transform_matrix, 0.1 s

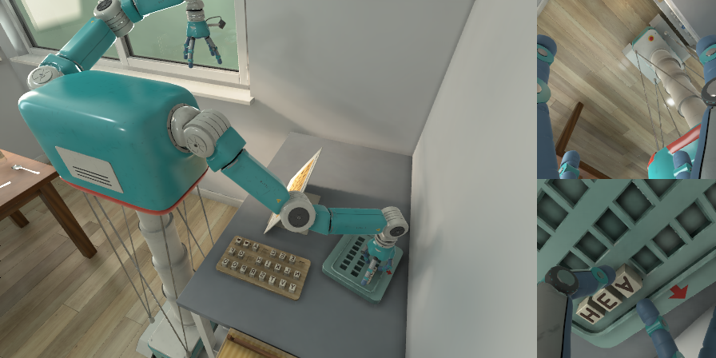R 157 -777 57, -1 0 -100, -26 -97 0, 29, tips 0 -21 124, 96 0 109, 0 21 124, -94 0 110. L 418 -16 567, 0 0 -100, 0 -100 0, 126, tips 0 73 123, 73 0 123, 0 -73 123, -73 0 123. Base. Camera -476 -656 894, 70 30 -65, 39 -92 0
right matrix: 0.965 -0.260 -0.013 0.157 -0.260 -0.966 0.004 -0.777 -0.014 -0.001 -1.000 0.057; gripper: 0.029; thumb: 0.000 -0.021 0.124; index: 0.096 0.000 0.109; middle: 0.000 0.021 0.124; ring: -0.094 0.000 0.110
left matrix: 1.000 0.001 0.002 0.418 0.001 -1.000 -0.002 -0.016 0.002 0.002 -1.000 0.567; gripper: 0.126; thumb: 0.000 0.073 0.123; index: 0.073 0.000 0.123; middle: 0.000 -0.073 0.123; ring: -0.073 0.000 0.123
base: 0.000 0.000 0.000

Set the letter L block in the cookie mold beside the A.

right matrix: 0.991 -0.132 -0.014 0.154 -0.132 -0.991 0.003 -0.770 -0.014 -0.001 -1.000 0.071; ring: -0.097 0.000 0.107
left matrix: 1.000 0.001 0.003 0.418 0.001 -1.000 -0.002 -0.016 0.003 0.002 -1.000 0.567
